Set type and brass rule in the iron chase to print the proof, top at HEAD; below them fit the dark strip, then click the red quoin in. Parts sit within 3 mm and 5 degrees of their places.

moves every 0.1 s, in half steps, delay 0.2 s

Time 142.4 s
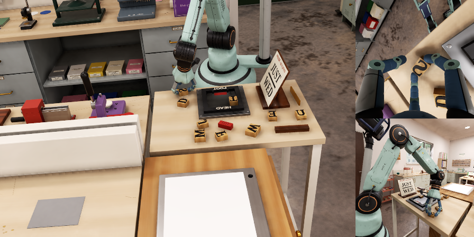C534 R483720638486589543527546415043t500473645i527514646m473514646e521608670

hold
hold
R500484500500502500500
R502466499496506502500
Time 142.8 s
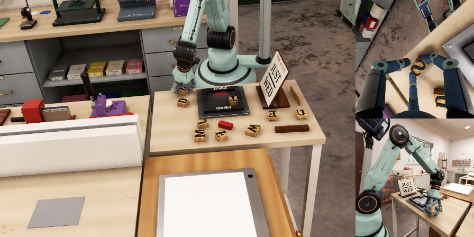C534 R483720638486589543527546415034t500481643i526510645m474510645e521608670

R514456492478516505500
R529458482460530509500
R543470474447546509500
R551486468441556505500
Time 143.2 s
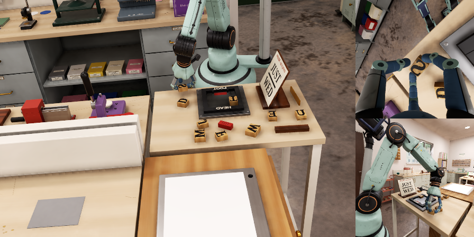C534 R484714637487592538521540411034t500481643i526510645m474510645e524606676

R557492461442562498500
R563492459447568489500
R564496456456572480500
R565498453467574471500
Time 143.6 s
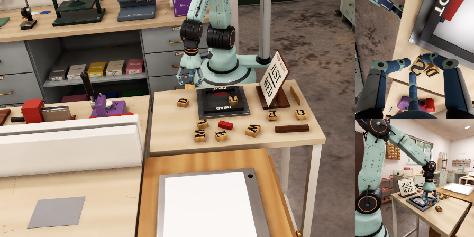C534 R495710629491600502481501402034t500481642i526510645m474509645e532600693

R566500451483576462500
R567500450496576456500
R567502448512572453500
R563504450524568452500
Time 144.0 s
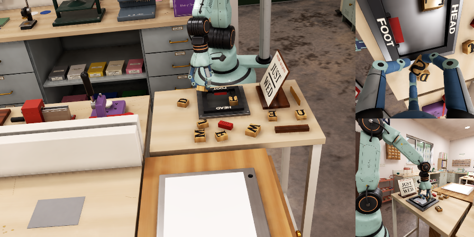C534 R510709619505598480431489429034t500481643i526510645m474509645e534600698

R557506452537562455500
R551506457543554459500
R538506468537538470500
R524506480525522482500
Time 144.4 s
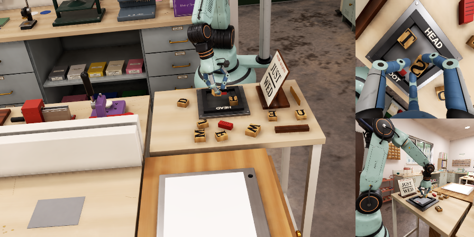C534 R524709608528595488406524474034t500481643i526510645m474509645e529602685

R512502492511510491500
hold
hold
R498502501500500500500
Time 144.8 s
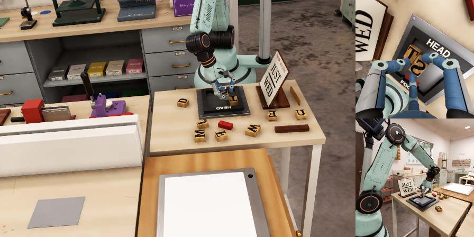C534 R530710604541591500409541499034t500481642i526510645m474509645e526606674

hold
hold
hold
hold
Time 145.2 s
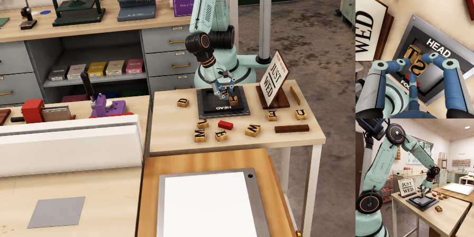C534 R530710604541591500409541500034t500481642i526510645m474509645e526606674

R500510500
R499520498501498502500
R499528498502496504500
R502530499
R506524499499500503500
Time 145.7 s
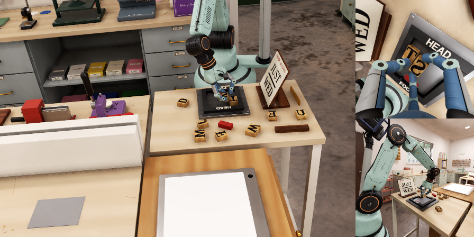C534 R530713604541591501409541499034t500481642i526510645m474509645e525607672

R509514500i486496495m514496495
R507506501t500496501i491499497m509498497
R506502499t500487503i500504500m500504500
R506500499t500482504i506507502m494507502
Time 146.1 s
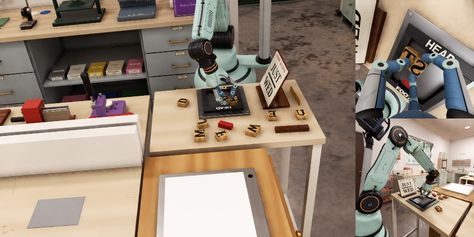C534 R531718604539592501408539498034t500481643i527509645m474509645e525608670

R506500499i507508502m493508502
Ri506508501m494508501
Ri502504500m498504500
Ri501503500
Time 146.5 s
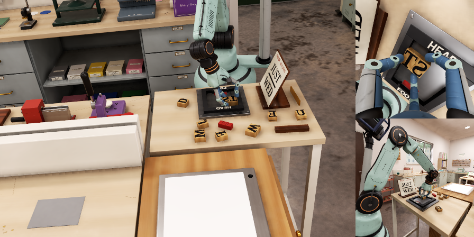C534 R532718604539592501408539498055t500464646i532516647m468516647e525608670

hold
hold
R500484500
R504466498t500496500i505503500m498501500
R524458480504502498500i503502500
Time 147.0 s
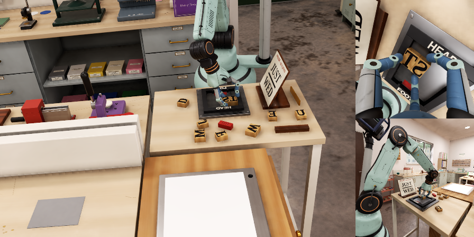C534 R532717604539592501408539498058t500463647i532519646m467519647e525608670

R549460458506504495500t500497500i502501500
R571472439507506492500
R584482429507508492500
R592488426509510491500
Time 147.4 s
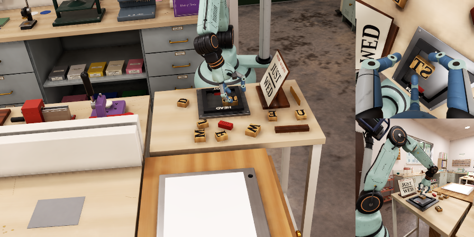C534 R540709598541591503409541501064t500460647i535521647m466520647e527607671

R593490425508510490500
R595492424508508490500
R594494427509508491500
R594498427509510491500
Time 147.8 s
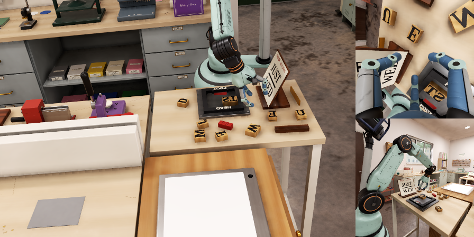C534 R560706582547588507412546510065t500460647i535521647m465520647e530614659

R596502430507508492500
R598510436506506495500
R601518448504504500500
R603520480490494511500
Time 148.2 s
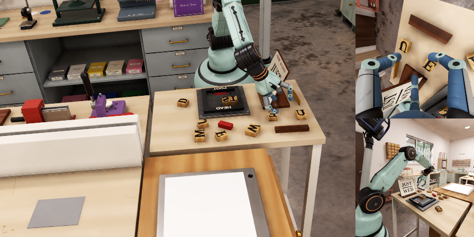C534 R581706567551585510415549518065t500460647i535521647m465520647e537625644

R598518513475482522500
R569508532473480523500
R536502532478484519500
R513498518487492510500
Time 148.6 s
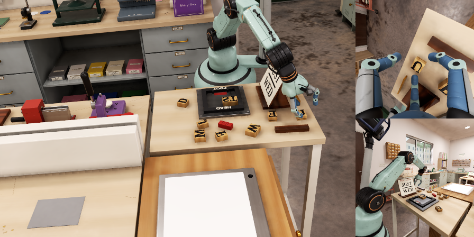C534 R602710565540591506409540508065t500459647i535521647m465520647e548631640

hold
hold
R500502500500500500500
hold
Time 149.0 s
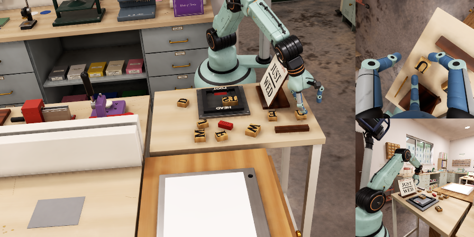C534 R604710568534594500406534500065t500459647i535521647m465520647e551626645

hold
R498510505500498500500
R495522513
R494532516500498500500
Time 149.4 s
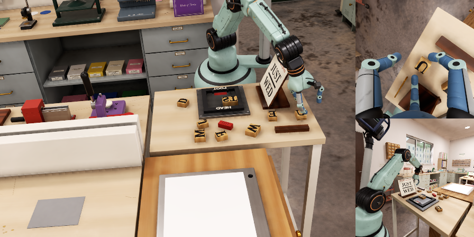C534 R604710568534594500406534500065t500459647i535521647m465520647e551626645

R494536516498496501500
R498534510
R500528504500500500500t500506500i495497500m505497500
R500518500t500512500i490494500m510494500
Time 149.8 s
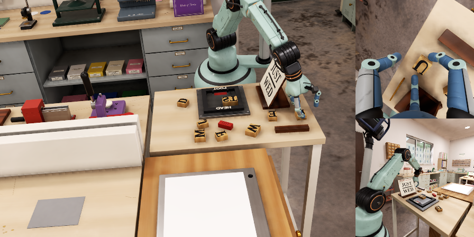C534 R603717571534594501406534497065t500459647i535521647m465520647e550625645

R499508498t500512500i490494500m510494500
R500504500t500505500i496497500m504498500
Rt500502499i495497498m505498498
Rt500505497i490495496m510495496
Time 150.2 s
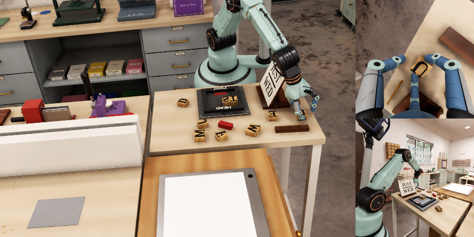C534 R603720571534594501406534498046t500471647i528516647m473515647e551626644

Rt500511495i484491493m516492493
Rm516492494
Rt500505498
Rt500501500i485497495
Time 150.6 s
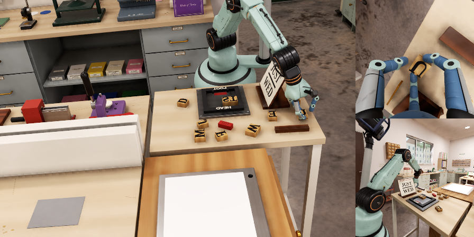C534 R603721572534594501406534498037t500478643i527511645m474511645e551626644

hold
R500494500500498500500
R500478500498496501500
R490464498497488503500
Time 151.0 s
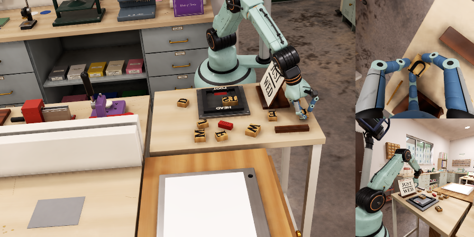C534 R603720572534594501406534498034t500481642i527509645m474509645e551626644

R472458495494470507500
R449462490489450509500
R426476487488432512500
R414490488489422514500
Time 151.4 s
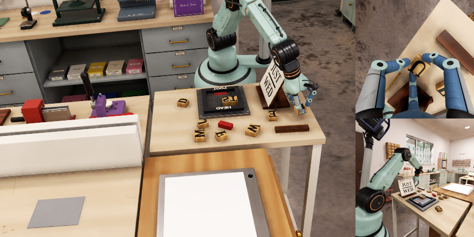C534 R599713571530595502407530480034t500481642i527509645m474509645e550625646

R411494492491418513500
R411494498492416512500
R413494502494416511500
R414494508496416511500
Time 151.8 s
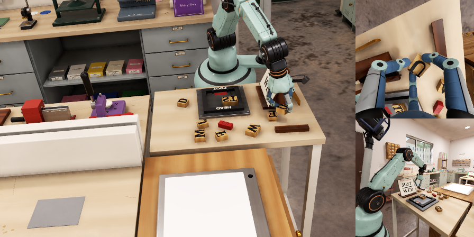C534 R580710569519598508432519429034t500481642i527509645m474508645e546625644

R416494518498416510500
R418496528500416509500
R421496538499416507500
R422498546499414507500
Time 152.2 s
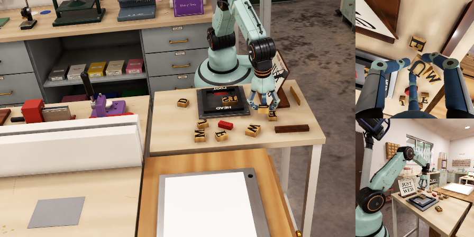C534 R561709572505599513485513402034t500481642i527509645m474508645e541624645

R426498551500416509500
R429500552502416510500
R430502554504416509500
R431504555505416511500
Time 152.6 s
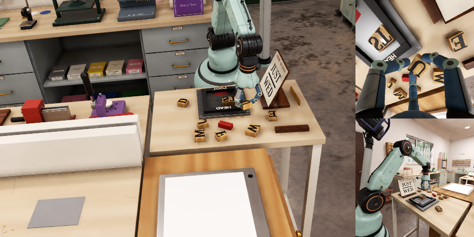C534 R544709582492599511546513412034t500481642i527509645m474508645e537617654

R433504556508416512500
R437504555508418512500
R439506554510422513500
R447504548510434513500
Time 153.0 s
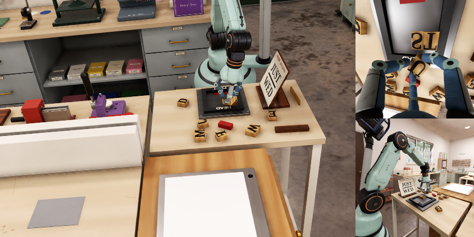C534 R528710593480598505588521457034t500481642i527509645m474508645e533610665

R465502533509454509500
R480502520505474506500
R493502508502488504500
hold
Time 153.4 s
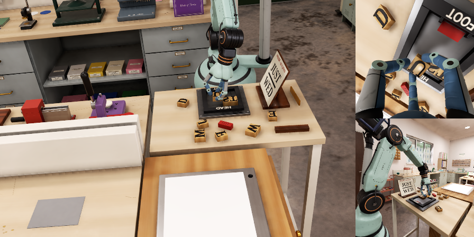C534 R518711602471596500596529498034t500481642i527509645m474508645e532605675

hold
hold
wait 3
R502508504500500496500
R503518507499500494500
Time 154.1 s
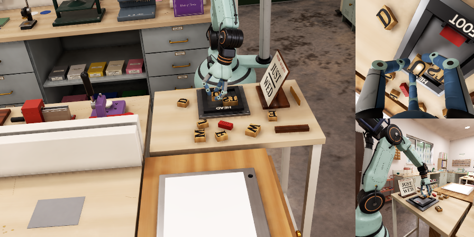C534 R518711603470596499596530501034t500481642i527509645m474508645e532605676

R502526505
R503530503
R504526500
R506518499i486496495m513496495
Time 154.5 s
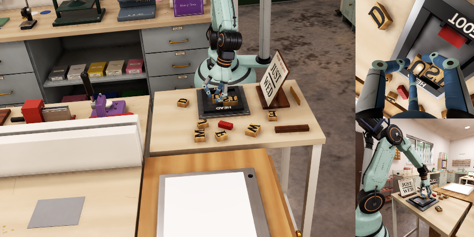C534 R518715604473596499596527501034t500481642i527509645m474508645e531605676

Rt500496501i491498497m508499497
Rt500488503i500504500m499504500
Rt500483504i506507502m494511502
Rt500486503i507508502m494511502
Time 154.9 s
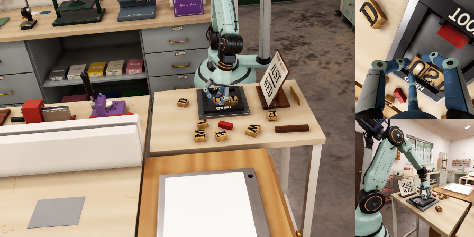C534 R519718604473596499596527501035t500479643i527508645m474508645e532606674

Ri506508502m493509502
Ri502505501m497503501
hold
hold
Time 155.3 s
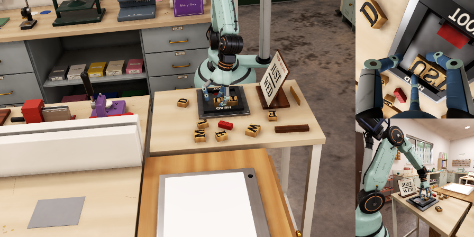C534 R519718604473596499596527501059t500463646i533517647m468519647e532606674

hold
R500484500i499500499m500500499
R498464496497504499500t500497500i502501499m497502499
R490444483486522498500
R480438465474544496500i502501500
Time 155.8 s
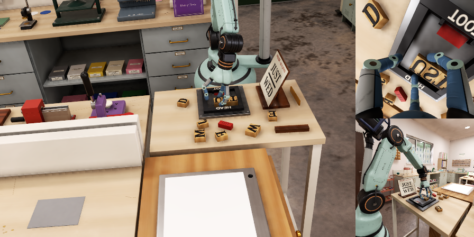C534 R519716603473596499596527501059t500463646i533519647m468519647e532606674

R471448445471564493500m499500500
R465466432476578491500
R462488425491586489500
R461506423508586488500
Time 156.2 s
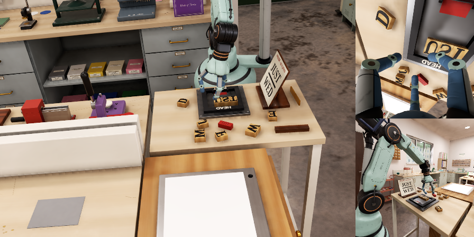C534 R514704594475597492590520461064t500460646i535520646m465520646e531604678

R463522429525582491500
R468532438533574496500
R478530455530554499500
R486522473522532499500
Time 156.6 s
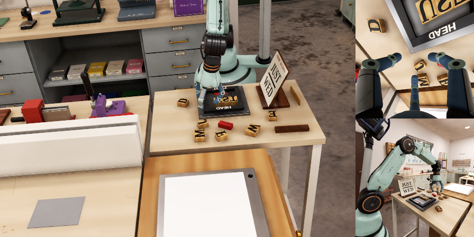C534 R507706579483597516551522417064t500460646i535520646m465520646e527616656

R493512490511514500500
hold
R502500499501500502500
hold
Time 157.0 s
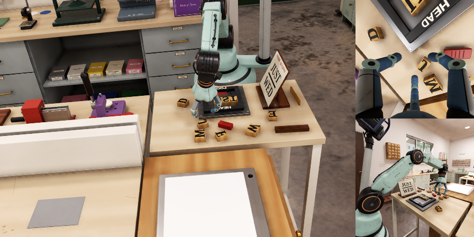C534 R504710574489594532532534412064t500460646i535520646m465520646e523632639

R500500500
R498502501
R496510495499502498500
R494522492499506498500
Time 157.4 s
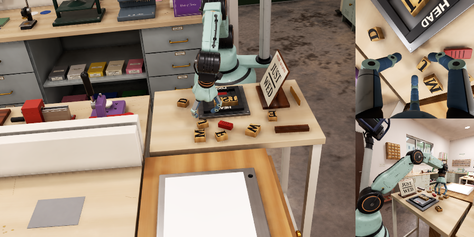C534 R504710574488594532532534412064t500460646i535520646m465520646e523632638

R491532489500506500500
R491538491500504500500
R496534495500502500500
R499528498t500506500i495497500m505498500
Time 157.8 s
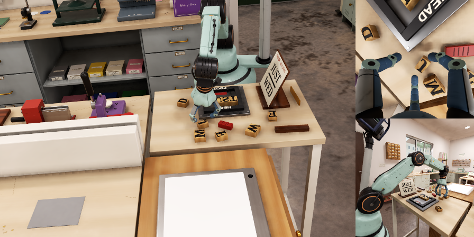C534 R503715572490594532529534411064t500460646i535520646m465520646e522635636

R500516500t500512500i490494500m510494500
R500508500i490494500
R500504500i491495500m509494500
Rt500505500i500501500m499501500
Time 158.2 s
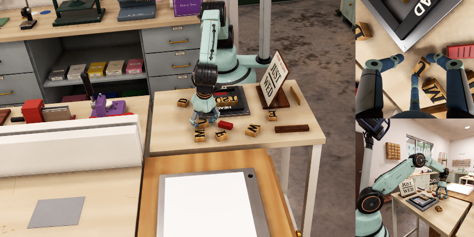C534 R503720572490594533529534410050t500468646i529517646m471517646e522637634

R500502500t500501500i496499499m503499499
Rt500505498i491496497m509497497
Rt500508496i485492494m515493495
Rt500510496i483491493m517492494
hold
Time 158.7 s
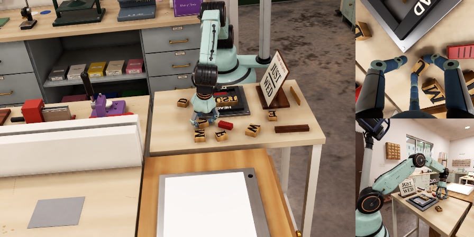C534 R503720572490594532529534410042t500474646i527514647m472514646e522637634

Rt500503499i484496494
R500490500m516496494
R500476500
R501462508489490500500
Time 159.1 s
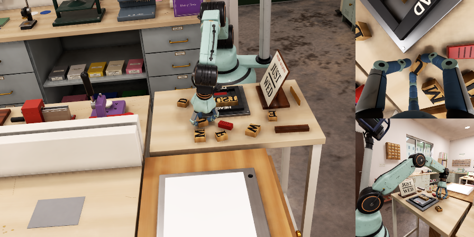C534 R503720572490594533529534410032t500483642i526508645m473510646e522637634

R505454522477474502500
R511458539464458508500
R515474553457444513500
R517486562461432515500
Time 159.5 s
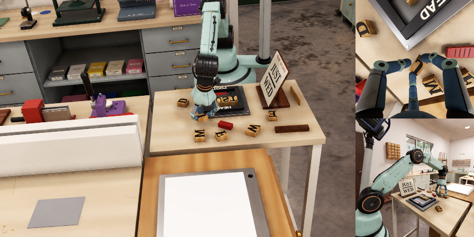C534 R503713574487596523537527411032t500483642i526508645m473509645e523628642

R517492567473426519500
R518496569494424520500
R519500571514424520500
R514502566531432515500
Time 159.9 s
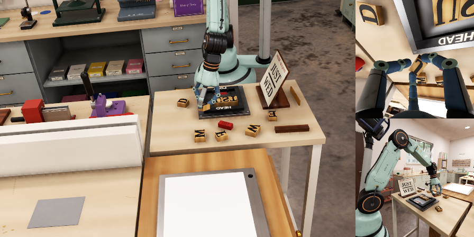C534 R506709585474596486574510433032t500483642i526508645m473509645e529608670

R511504559544440509500
R508506542542454505500
R505504526531472501500
R504502514520486500500
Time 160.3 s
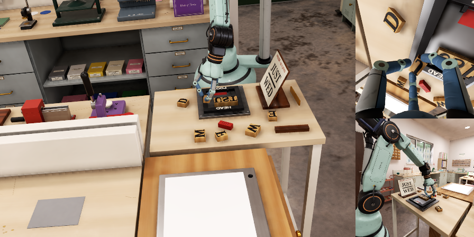C534 R509709600471595489595527483032t500483642i526508645m473509645e530604680

hold
hold
R500502500500500500500
R505508502498498496500
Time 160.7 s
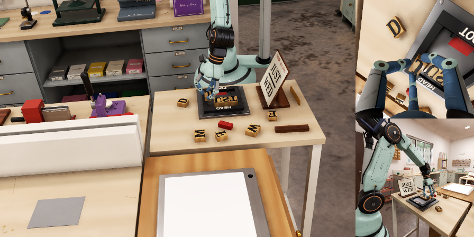C534 R510710604471596500596529501032t500483642i526508645m473509645e530604678

R508514503497496493500
R508518503
R508520503
R511514500
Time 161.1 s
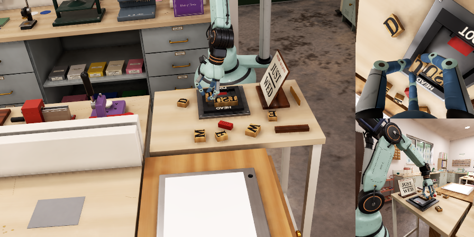C534 R511712604473596498596527502032t500483642i526508645m473509645e530604678

R511506500
R506506499
R502512499
R502516499
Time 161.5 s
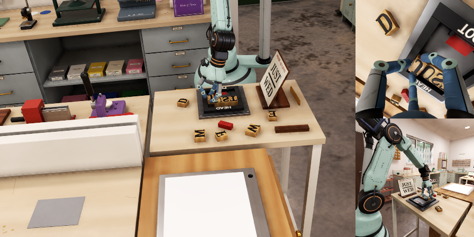C534 R513715605473596498596527502032t500483642i526508645m473508645e530605677

R503516501i485498495m515498495
R501510502t500495501i489501497m511501497
Rt500486504i499507501m502507501
Rt500481504i506511502m495511502
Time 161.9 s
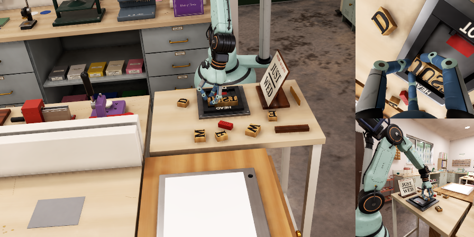C534 R513717604474596498596526502031t500483642i526506645m473507645e530605676

R502500499t500484503i507512502m494511502
Ri507509501m494509501
Ri503505500m496508500
Ri501501500m499502500
